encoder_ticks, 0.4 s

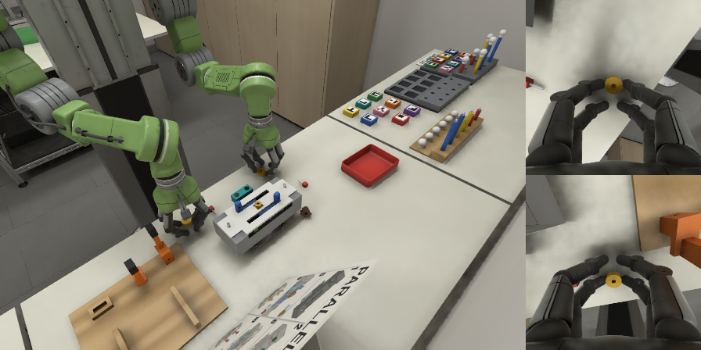R joints -21 -32 64 64 139 120 -98, 400 -78 16, 0 0 -100, -21 -98 0, 10, tips 19 -14 145, 18 12 144, -18 19 146, -18 -19 146. L joints -2 -24 31 100 130 135 156, 373 185 16, 0 0 -100, -91 -41 0, 22, tips 18 19 146, 18 -19 146, -18 -14 145, -18 13 145. Torso joints 745. Base. Camera 857 -203 582, -56 45 -69, 66 75 -6
1813,1687,2780,2782,3630,3409,934,10,19,-14,145,18,12,144,-18,19,146,-18,-19,146,2022,1778,2396,3184,3522,3588,3820,22,18,19,146,18,-19,146,-18,-14,145,-18,13,145,745,0,0,2048

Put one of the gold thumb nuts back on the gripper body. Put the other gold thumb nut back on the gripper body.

1813,1672,2822,2788,3600,3462,914,5,19,-11,145,18,10,143,-18,11,144,-18,-10,143,2021,1763,2450,3183,3469,3661,3761,7,18,13,144,18,-12,144,-18,-10,144,-18,10,144,745,0,0,2048
